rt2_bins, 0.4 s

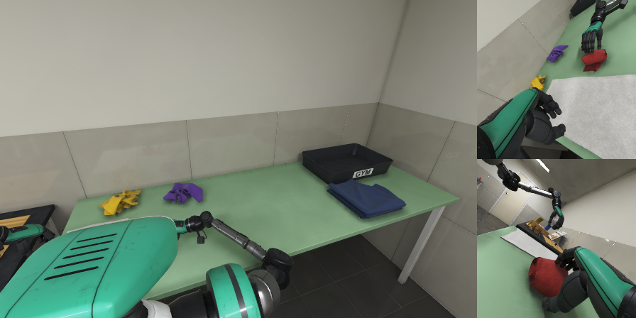R 544 -36 44, 10 62 -78, 13 77 63, 71, tips 15 4 124, 21 90 125, 4 90 125, -13 90 122, -27 90 109. L 537 326 149, 6 -6 -100, -71 70 -9, 19, tips 15 -30 124, 21 -64 125, 4 -64 126, -13 -64 121, -28 -66 109. Base. Camera -192 -113 774, 84 -31 -45, -34 -94 1

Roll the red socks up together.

0 127 130 126 128 129 128 88 128 132 128 128 124 128 128 125 128 128 125 128 128 125 128 128 128 128 128 128 128 205 128 128 128 128 128 128 128 128 128 128 128 128 128 128 128 128 128 128
